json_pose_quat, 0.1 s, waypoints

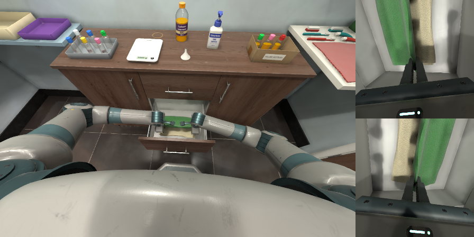R 514 -81 403, 29 0 -96, 96 2 29, 9. L 509 143 402, 29 1 -96, -96 -2 -29, 8. Base. Head 4 60. Camera 121 5 1210, 50 4 -87, 7 -100 0
{"right": {"position": [0.514, -0.081, 0.403], "rotation": [0.102, 0.693, 0.706, 0.103], "gripper": 0.009}, "left": {"position": [0.509, 0.143, 0.402], "rotation": [0.104, -0.706, 0.693, -0.101], "gripper": 0.008}, "base": [0.000, 0.000, 0.000], "head": [0.071, 1.047]}

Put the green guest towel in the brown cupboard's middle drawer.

{"right": {"position": [0.493, -0.082, 0.388], "rotation": [0.066, 0.697, 0.711, 0.067], "gripper": 0.005}, "left": {"position": [0.489, 0.144, 0.387], "rotation": [0.069, -0.711, 0.697, -0.069], "gripper": 0.006}, "base": [0.000, 0.000, -0.001], "head": [0.071, 1.045]}
